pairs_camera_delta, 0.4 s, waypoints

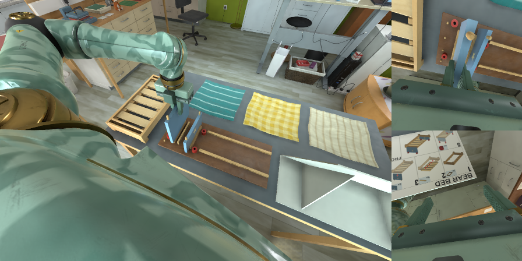R 605 72 143, 10 79 60, 93 14 -34, 110. L -66 -74 512, 0 56 83, 93 30 -21, 12. Base. Head 37 56. Camera 545, 0 -56 -83

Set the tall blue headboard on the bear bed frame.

R: position x=+0 y=+0 z=+0 | L: position x=-34 y=-24 z=-23 rotation rx=-0.5 ry=-7.6 rz=-11.6 grip=-12 | base forward=+0 left=+0 turn_left=+0.0
